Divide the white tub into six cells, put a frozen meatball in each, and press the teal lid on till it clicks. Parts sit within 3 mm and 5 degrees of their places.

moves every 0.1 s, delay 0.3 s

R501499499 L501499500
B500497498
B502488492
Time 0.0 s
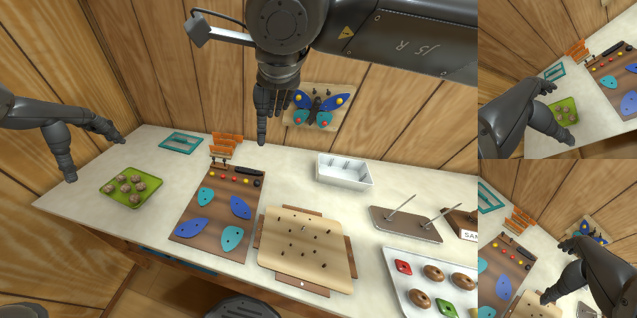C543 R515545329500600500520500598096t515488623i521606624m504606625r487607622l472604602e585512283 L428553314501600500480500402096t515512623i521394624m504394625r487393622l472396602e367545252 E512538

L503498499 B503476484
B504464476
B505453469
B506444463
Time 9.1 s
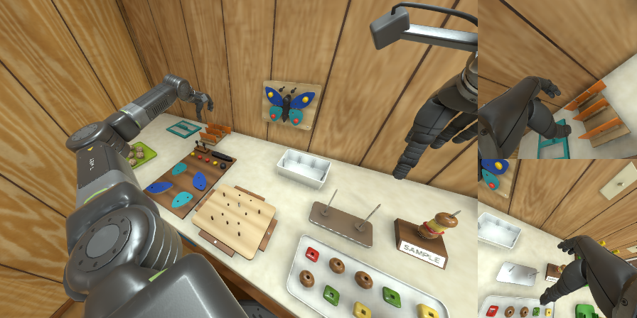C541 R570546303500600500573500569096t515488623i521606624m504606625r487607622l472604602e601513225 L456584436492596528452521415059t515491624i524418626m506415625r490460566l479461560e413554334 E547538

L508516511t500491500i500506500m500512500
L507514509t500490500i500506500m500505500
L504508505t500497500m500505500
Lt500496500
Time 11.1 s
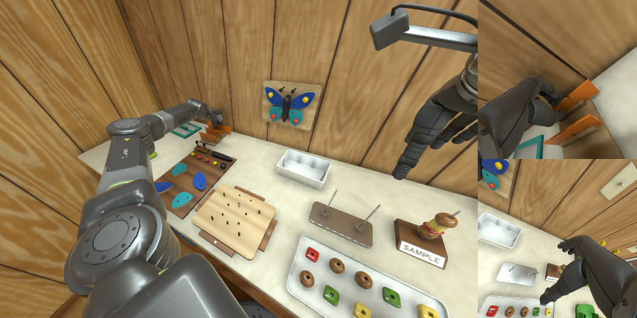C541 R570546303500600500573500568096t515488623i521606624m504606625r487607622l472604602e601513225 L465608448491596527452520414003t515462625i524444626m506444625r490460566l478461560e428556343 E547538

L499499498t502485494i499505497m500505497r500500497l501500497
Lt502481493i498507497m500507496
Lt502483494i498508497r500500497
Lr500500497l500500498
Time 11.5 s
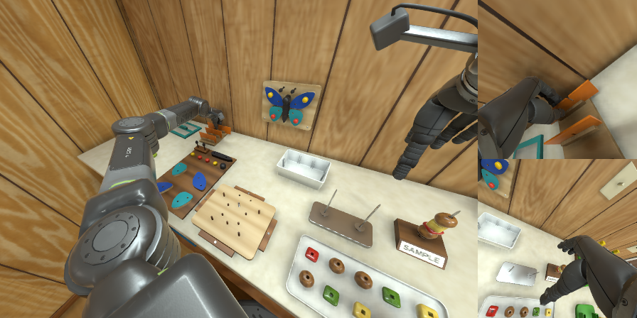C541 R570546303500600500573500568096t515488623i521606624m504606625r487607622l472604602e601513225 L465608448490596525452517414000t515460625i524446626m506445625r490460566l479461559e428556344 E547538

L500495498l500500498
L500486498r500500497l501499498
L500474497r500500497l501499498
L501460495
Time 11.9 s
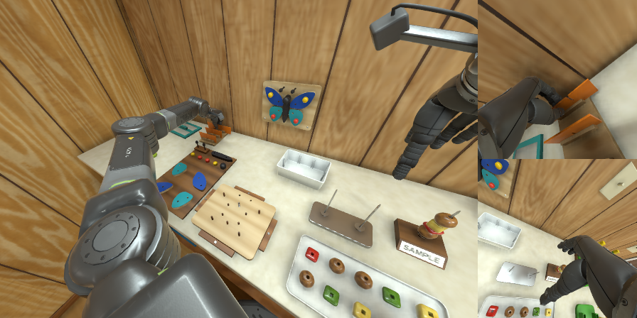C541 R570546304500600500573500568096t515488623i521606624m504606625r487607622l472604602e601513225 L465608448490596525452517414000t515459624i523446626m507445625r490460562l479461556e428555344 E547538

L505454489500500500500r500499497l500500498
L517465475499500501500
L529481462499501502500
L536493455499501502500r499499499l500499499
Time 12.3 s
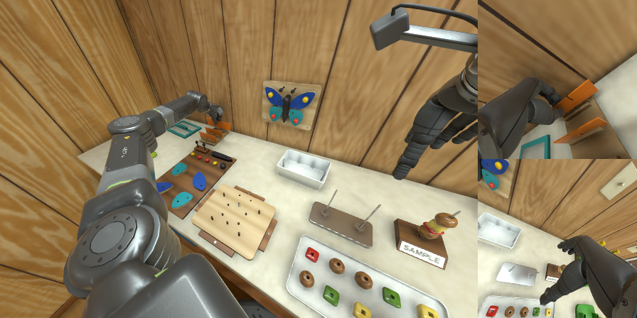C541 R570546303500600500573500568096t515488623i521606624m504606625r487607622l472604602e601513225 L465597447490596525452517414000t515459624i523446626m507445625r490460559l479460553e426553342 E547538

L537497454498501502500
L538500453498501503500
L539500454498501503500r500499499l500499499
L540500454498501502500
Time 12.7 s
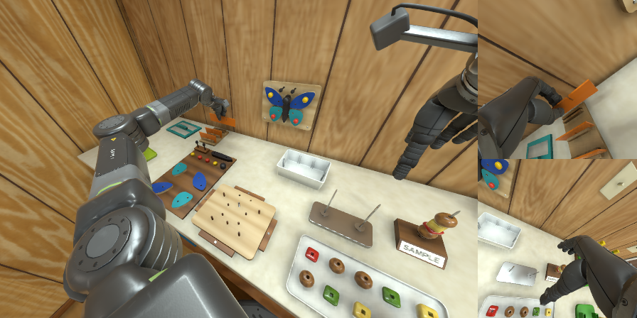C541 R570546304500600500573500568096t515488623i521606624m504606625r487607622l472604602e601513225 L477590433488596524451516414000t515459624i523446626m507445625r490459557l479459552e420553339 E547538

L541500456498501502500e508495506
L541501457498501502500e514493509
L543499458498501502500
L544500459498501503500
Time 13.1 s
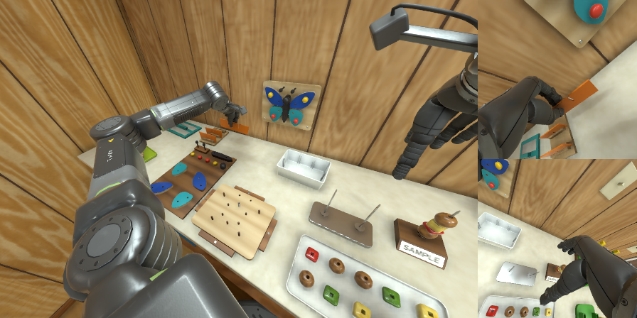C541 R570546304500600500573500568096t515488623i521606624m504606625r487607622l472604602e601513225 L492590415485596522450512414000t515459624i523446626m507445625r490458556l478458551e422552340 E547538

L546499460499502503500
L547500461499502503500
L546500462498501502500
L547500463498501502500e541490512
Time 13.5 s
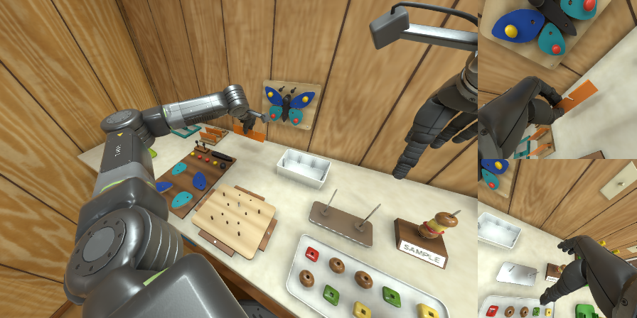C541 R570546304500600500573500568096t515488623i521606624m504606625r487607622l472604602e601512225 L509591398482596521448508415000t515459624i523446626m507445625r490458556l478458551e431550345 E547538

L547500463498501502500
L547499463499501503500
L546500464499501503500
L547499464499501502500e551495503
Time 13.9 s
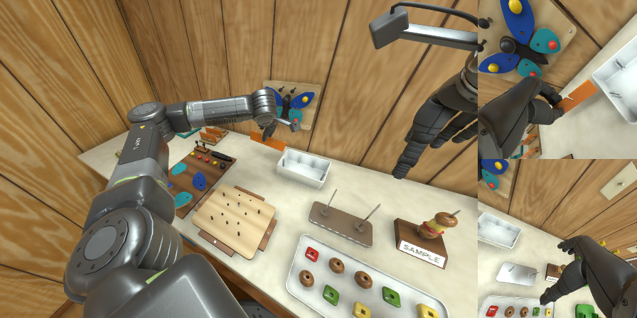C541 R570546304500600500573500568096t515488623i521606624m504606625r487607622l472604602e601512225 L528592384479596519446505416000t515459624i523446626m507445625r490458556l478458551e448547350 E547538

L544500466499501502500e551493499
L537499471499501502500e542494497
L527497478
L514500487
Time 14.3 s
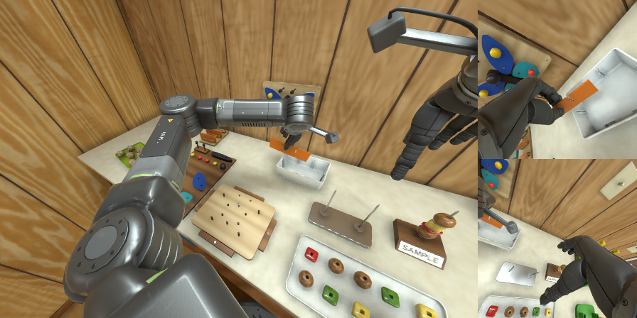C541 R569546304500600500573500568096t515488623i521606624m504606625r487607622l472604602e600513225 L546592369476595518445501416000t515459624i523446626m507445625r490458556l478458551e468544351 E547538

hold
L500499499
hold
hold
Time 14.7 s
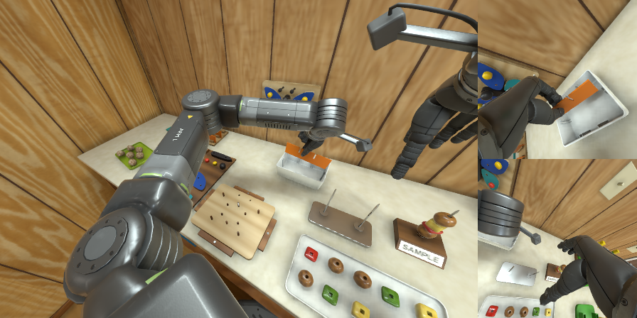C541 R569546304500600500573500568096t515488623i521606624m504606625r487607622l472604602e600512226 L555592362474595517444500417000t515459624i523446626m507445625r490458556l478458551e476544351 E547538

hold
L499505497507501495500
L498511495512501491500
L498514495510501492500
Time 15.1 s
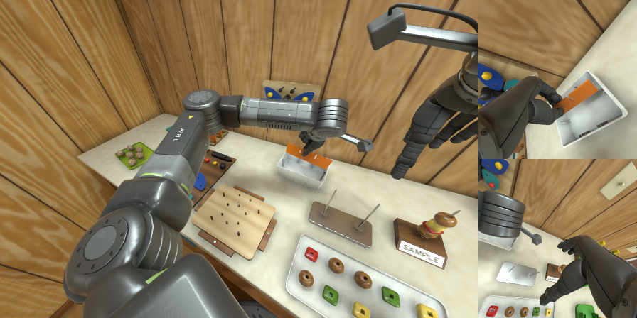C541 R569546304500600500573500568096t515488623i521606624m504606625r487607622l472604602e600512226 L555592362474595517444500417000t515459624i523446626m507445625r490458556l478458551e476544351 E547538

L499510497
L500508499
L500508499
L499508499501500502500
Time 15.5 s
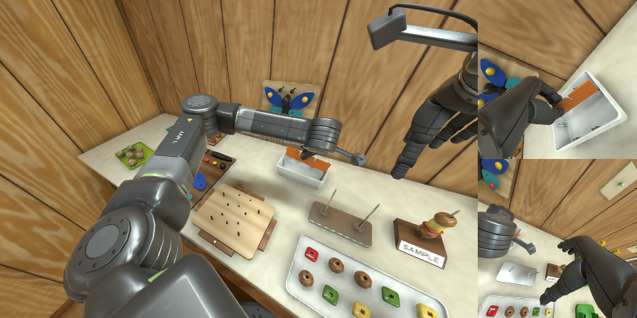C541 R569546304500600500573500568096t515488623i521606624m504606625r487607622l472604602e600512226 L555597362483594528444515418000t515459624i523446626m507445625r490458556l478458551e474547351 E547538

L498508499502500504500
L498507499503500504500
L499506500503500504500
L499505500501500502500
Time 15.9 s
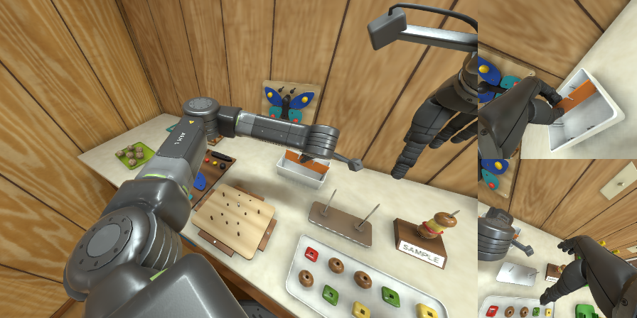C541 R569546304500600500573500568096t515488623i521606624m504606625r487607622l472604602e600512226 L555601362481594529444514418000t515459624i523446626m507445625r490458556l478458551e474549351 E547538

L499504499500500499500
L499502499499500497500
L499502499498500497500t503484494m499508496r500499500
L499504500496500495500e492501501
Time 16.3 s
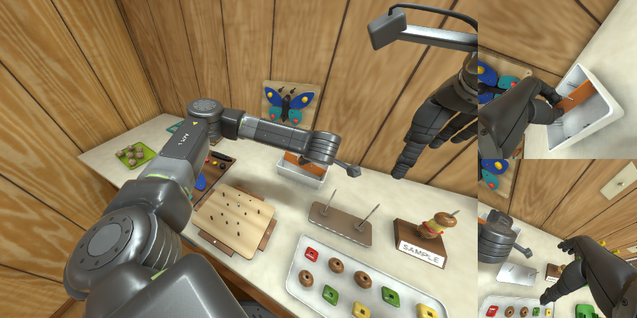C541 R569546304500600500573500568096t515488623i521606624m504606625r487607622l472604602e600512226 L554603363479593531444514419000t515459624i523446626m507445625r490458556l478458551e475550351 E547538

L499506499495500493500
L498507499496500493500
L498508499496500494500
L499509500497500496500
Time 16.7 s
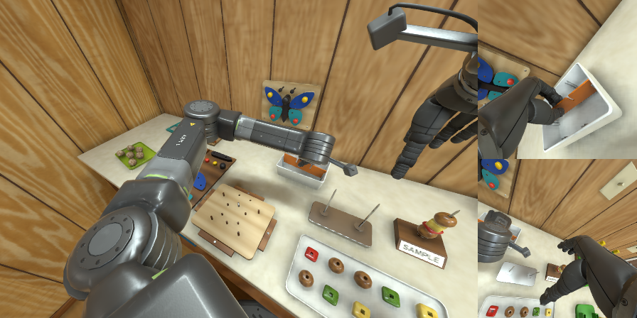C541 R569546304500600500573500569096t515488623i521606624m504606625r487607622l472604602e600512226 L554605363485595527444514418000t515459624i523446626m507445625r490457556l478458551e472551352 E547538

L500508500498500497500
L500505499
hold
hold
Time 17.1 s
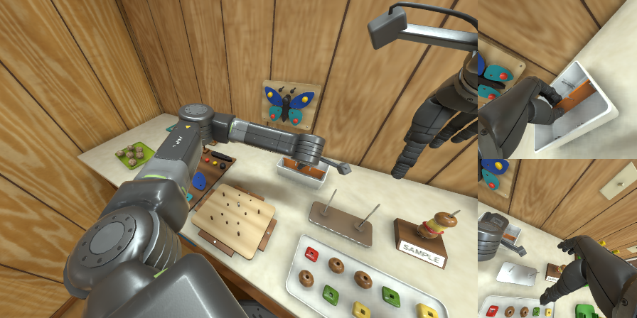C541 R569546304500600500573500568096t515488623i521606624m504606625r487607622l472604602e600512226 L554609363491597522445514417000t515459624i523446626m507445625r490457556l478458551e469553352 E547538

hold
Lt501492497i499504498m499504498
L500499499t501500500i500501500m500501500
Lt500501500i500499500m500499500
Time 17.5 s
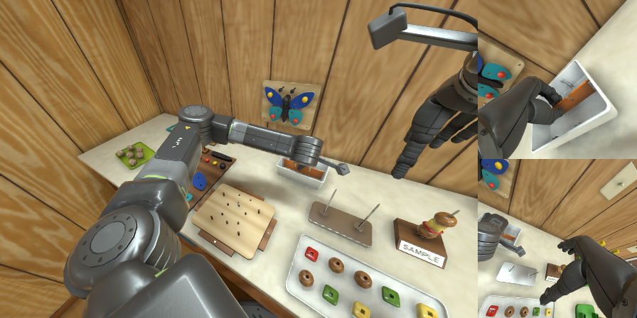C541 R569546304500600500573500568096t515488623i521606624m504606625r487607622l472604602e600512226 L554610363492597522446514417000t515459624i523446626m507445625r490457556l478458551e468554352 E547538

L500496499t500501500i500498500m500498500
L500486498t500501500i500497500m500497500
L499474499t500502500i500497500m500497500
L492465504t500508500i500493500m500493500r500500503l501502502
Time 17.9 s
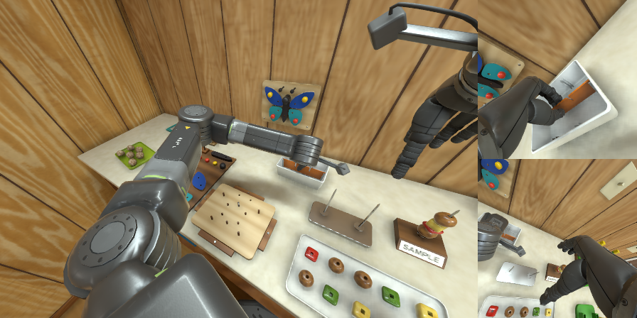C541 R569546304500600500573500568096t515488623i521606624m504606625r487607622l472604602e600512226 L554610363491597522445514417002t515461625i524445626m507444625r490457556l478458551e468554352 E547538

L482466512m500495500r500501504l500501503e480484499
L470477522499499501500r500502507l501502506
L461490530l500501504
L456499533498499502500r500500503
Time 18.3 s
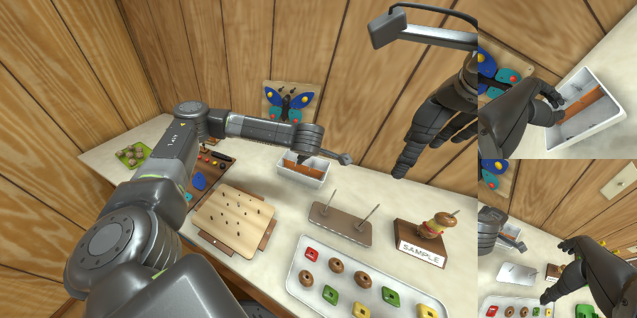C541 R569546304500600500573500569096t515488623i521606624m504606625r487607622l472604602e600512226 L551598365491597522445514417013t515467625i523439625m507438625r490458558l478459553e464549352 E547538

L455499534r500500502l500500502
L455499533499499501500r500500502
L455499534499499501500
L456499533499499501500r500500502l500500501e464501488
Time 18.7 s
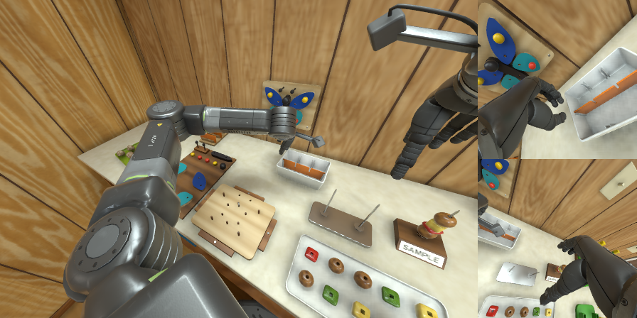C541 R569546304500600500573500569096t515488623i521606624m504606625r487607622l472604602e600513225 L534596378489597520446511417017t515469625i523437626m507437625r490459563l478460557e447550350 E547538

L455499534499499501500r500501501
L455498534499499501500l500500501
L455499533498499502500
L456499533l501501501
